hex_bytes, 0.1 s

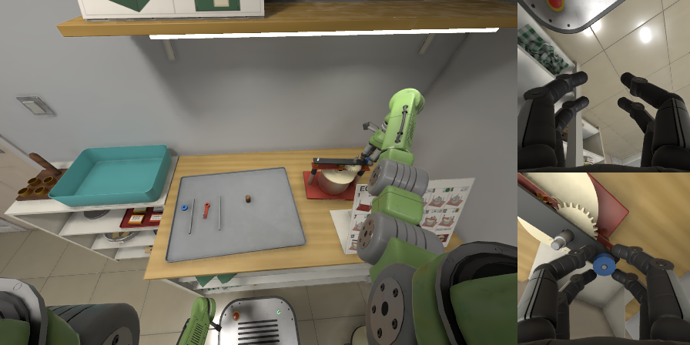R 471 555 533, 0 100 0, 80 0 60, 20, tips 19 -18 147, 18 18 147, -18 18 146, -18 -18 147. L -262 1073 3, -23 97 -11, -45 -21 -87, 40, tips 18 28 147, 18 -28 147, -18 -28 147, -18 28 147. Base. Camera 1619, 0 77 64, 100 0 0

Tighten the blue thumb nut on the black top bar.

8008008007FE800538D84800800800800800800800800800800800800800800800800800800AFA800800800800800800800800800800800800800800800
